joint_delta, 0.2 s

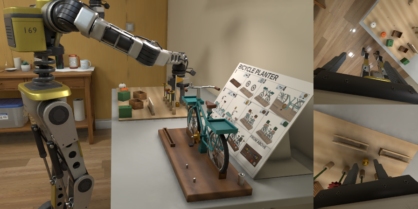R joints 56 35 -63 62 64 -82 23, 536 -288 47, 0 0 -100, -1 -100 0, 46. L joints 122 53 -96 117 116 -98 65, 354 197 381, 0 0 -100, 0 -100 0, 110. Torso joints 484. Base. Camera -334 -1144 404, 62 73 -30, 76 -65 1

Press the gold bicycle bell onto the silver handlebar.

R488487498473492524490500 B500500500
